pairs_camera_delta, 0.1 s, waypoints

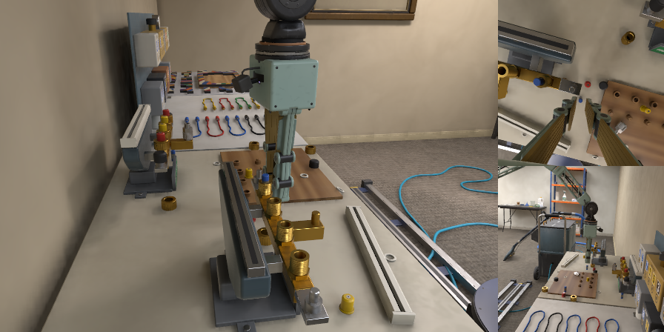R 54 39 683, 0 92 39, -29 -37 88, 24. Base. Camera 379, 1 -92 -39

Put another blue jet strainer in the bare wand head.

position x=+0 y=+4 z=+1 rotation rx=+0.1 ry=+0.0 rz=+0.3 grip=+1 | base forward=+0 left=-1 turn_left=+0.0
